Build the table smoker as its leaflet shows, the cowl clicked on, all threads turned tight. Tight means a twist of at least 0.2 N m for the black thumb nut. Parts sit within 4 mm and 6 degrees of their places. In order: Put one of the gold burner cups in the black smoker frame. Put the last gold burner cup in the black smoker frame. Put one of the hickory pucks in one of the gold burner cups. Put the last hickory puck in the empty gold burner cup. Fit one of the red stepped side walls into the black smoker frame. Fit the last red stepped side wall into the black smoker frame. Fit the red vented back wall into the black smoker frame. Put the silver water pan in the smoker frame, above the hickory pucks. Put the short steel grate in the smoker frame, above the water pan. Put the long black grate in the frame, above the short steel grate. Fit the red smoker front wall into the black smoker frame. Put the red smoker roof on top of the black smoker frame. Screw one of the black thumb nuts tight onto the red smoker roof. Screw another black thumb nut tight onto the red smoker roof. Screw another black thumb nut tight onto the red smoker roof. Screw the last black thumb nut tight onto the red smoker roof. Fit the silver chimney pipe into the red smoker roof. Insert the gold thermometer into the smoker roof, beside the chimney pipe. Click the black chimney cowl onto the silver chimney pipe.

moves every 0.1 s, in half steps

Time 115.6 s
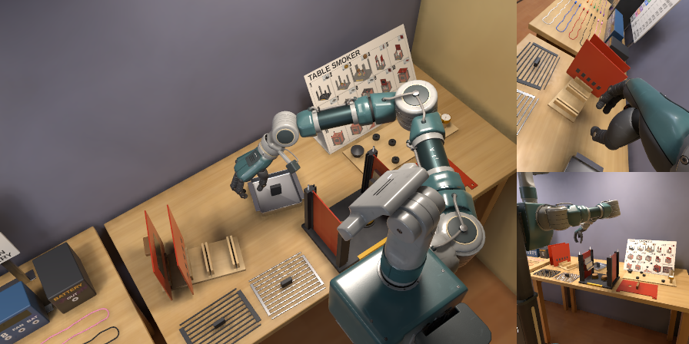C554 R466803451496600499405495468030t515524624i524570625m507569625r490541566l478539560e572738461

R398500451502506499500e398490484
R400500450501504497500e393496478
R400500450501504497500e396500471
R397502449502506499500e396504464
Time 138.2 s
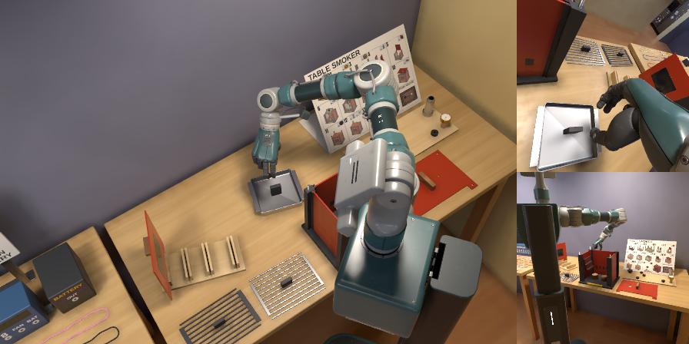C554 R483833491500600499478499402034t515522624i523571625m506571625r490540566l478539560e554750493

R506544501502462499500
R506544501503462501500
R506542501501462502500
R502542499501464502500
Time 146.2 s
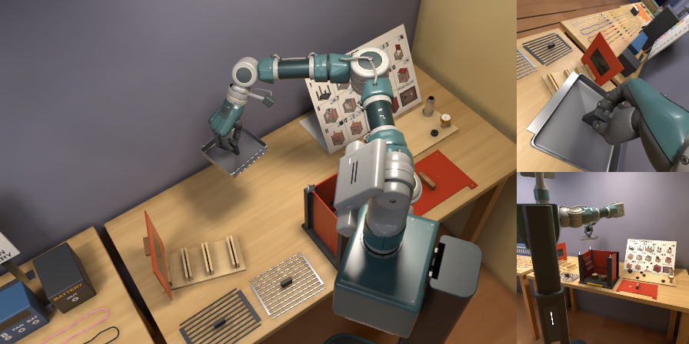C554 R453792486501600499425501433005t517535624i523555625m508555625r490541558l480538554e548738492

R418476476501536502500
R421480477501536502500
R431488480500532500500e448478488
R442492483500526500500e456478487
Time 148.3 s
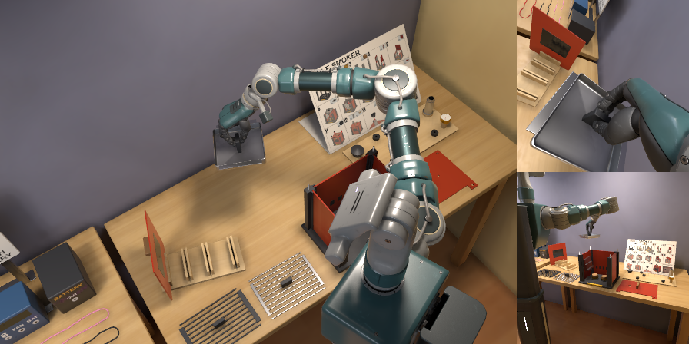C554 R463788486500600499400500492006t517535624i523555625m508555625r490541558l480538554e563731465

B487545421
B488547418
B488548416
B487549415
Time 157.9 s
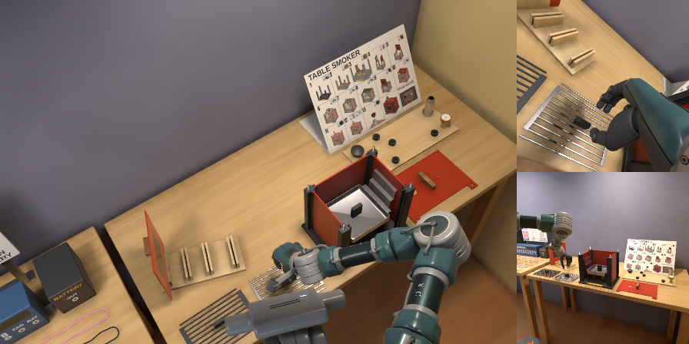C554 R489847410501600500452500587035t515522624i523572625m506571625r490540566l479539560e573756381

R495558496
R496536498
R498516497
R499506498500502500500
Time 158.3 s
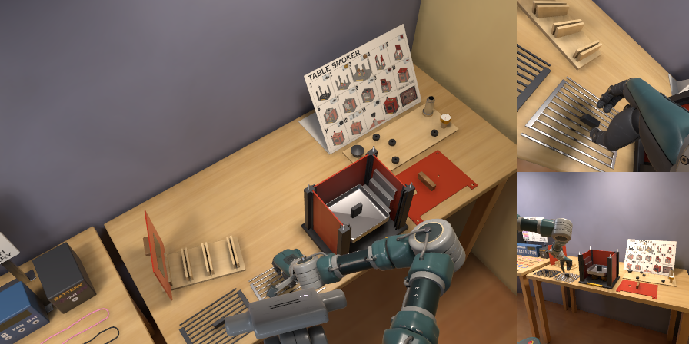C554 R489854409500600500452500587035t515522624i523572625m506571625r490540566l479539560e572764380

R499500498
hold
R499500498
R498510501
R498524504e491514501
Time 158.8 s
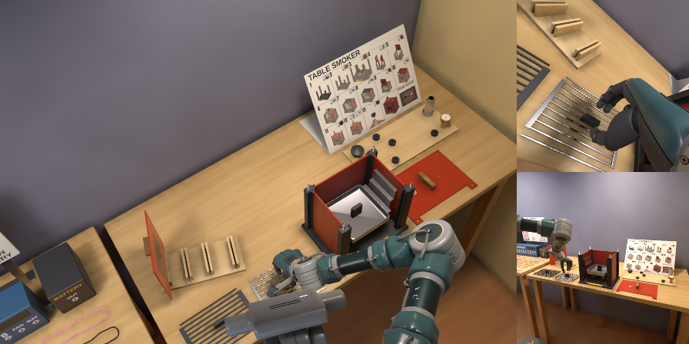C554 R489855410500600500452500588035t515522624i523572625m506571625r490540566l479539560e572764380

R497536502e488522500
R497542499e490524499
R499538498
R499526498501500502500
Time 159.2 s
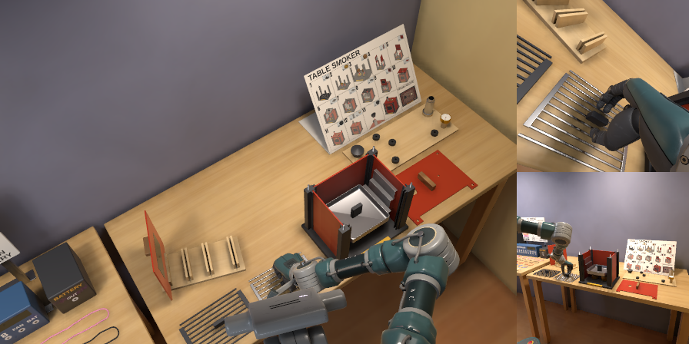C554 R489863410501600500452501588035t515522624i523572625m506571625r490540566l479539560e569769380

R497512499
R499504498
hold
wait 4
R497500499
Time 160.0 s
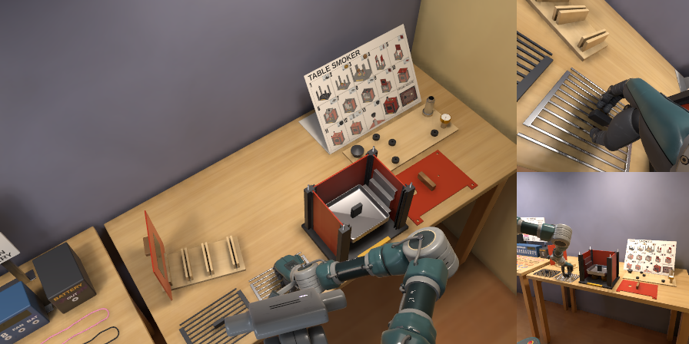C554 R489865410500600500452500588035t515522624i523572625m506571625r490540566l479539560e569771380

hold
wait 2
Rt500504500i500495500m500495500
hold
Rt500504500i500495500
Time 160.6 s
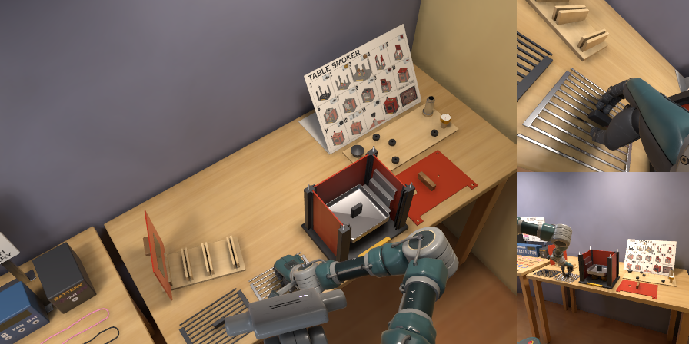C554 R489865410500600500452500588028t515525624i523568625m506568625r490540566l479539560e569771380

Rt500503500i500495500m500495500
Rt500503500i500495500m500495500
Rt500503500i500495500m500495500
Rt499504500i500495500m500495500
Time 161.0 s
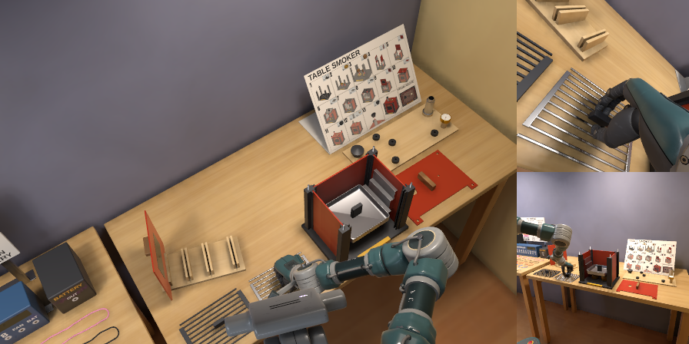C554 R489865410500600500452500588019t516528624i523562625m506562625r490540566l479539560e569771380

Ri500495500m500495500
Rt500504500i500495500m500495500
Rt500504500i500499500m499500500
Rt500504500m500501500
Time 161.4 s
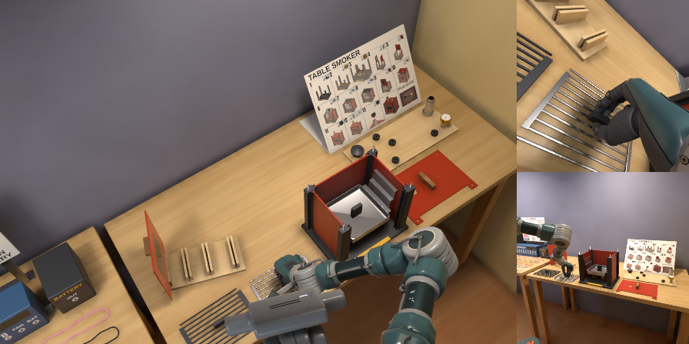C554 R489865411500600500452500588011t515532624i524558626m506558625r490540566l479539560e569771380

Rt500499500i500498500m500499500
Rt502514495i499490497m500491496r500500499l500500499
Rt503529487i497483493m499484492r500500497l501500497
R499500498t505538480i496479490m498481489
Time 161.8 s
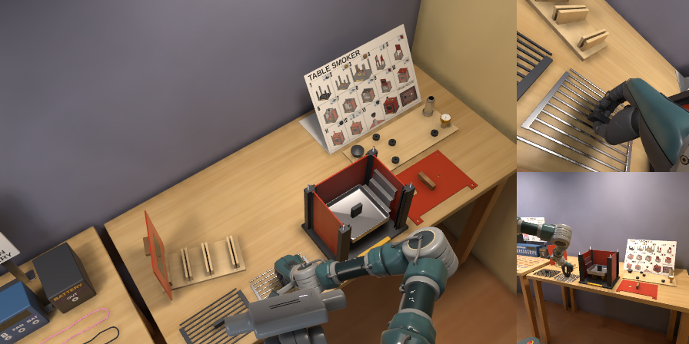C554 R489865410500600500452500588006t515535624i524556625m506556624r490540564l479539558e569771380

Rr500500497
Rt505537480m498482490r500500497l501500497
Ri500480490
Rr500500497
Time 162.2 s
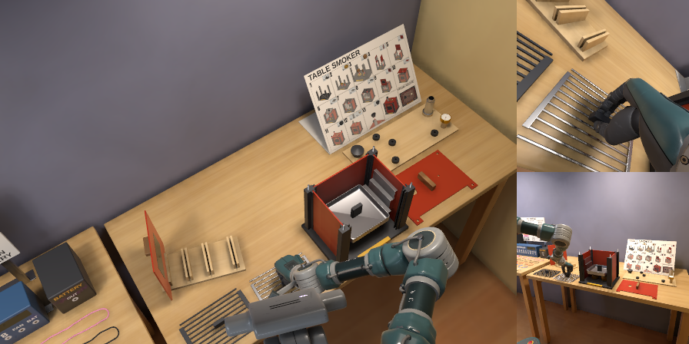C554 R489865410500600500452500588006t514535623i521556625m505556624r491540560l479539555e569771380

Ri500479490r500500497l500500498
hold
Ri497480490l501499500
hold
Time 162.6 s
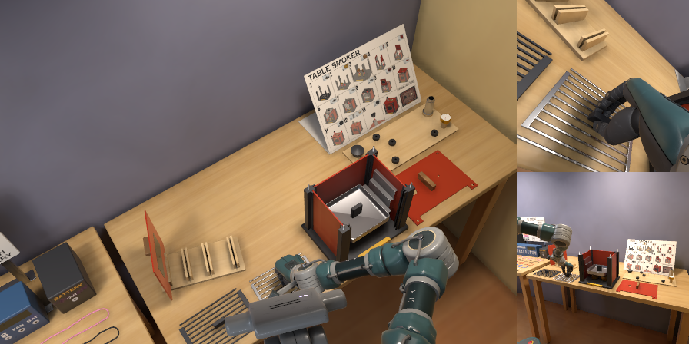C554 R489865411500600500452500588006t515535623i522556625m505556624r491540558l479539553e569771380

hold
hold
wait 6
R499480498
R499458498
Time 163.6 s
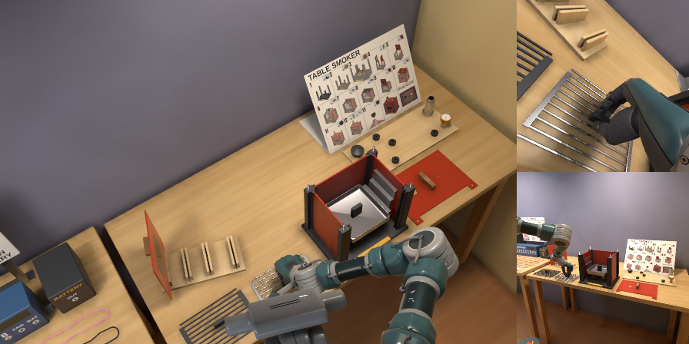C554 R489864410500600500452500588006t515535623i520556625m505556624r491540558l480538554e570770380

R499434498e511450507
R498416497499498498500
R499400498
R499392498e519420500
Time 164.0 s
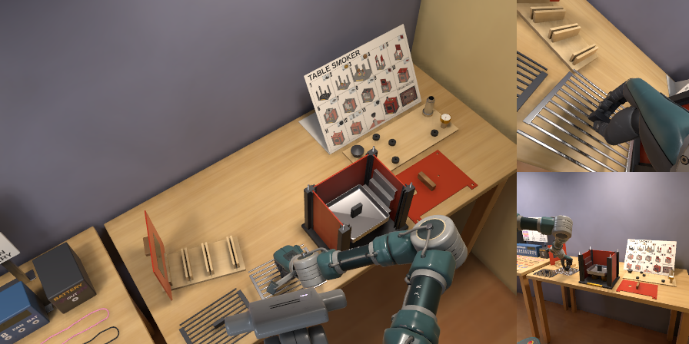C554 R489848411500600500452500587005t515536623i520556625m505556624r491540558l480538554e573759381

R499390498500498500500e515418498
R496390498
R501390502
R508390505e519418481
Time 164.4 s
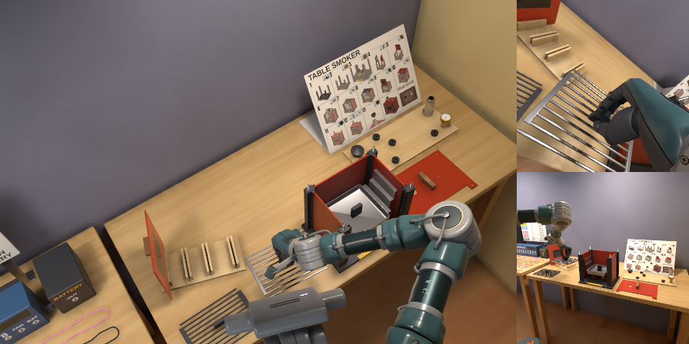C554 R489825411500600500451500587005t515536623i520556625m505556624r491540558l480538554e577742379

R515392512e522418474
R525398520499498498500e529430467
R539406532e536442460
R553418542500498500500e539452456
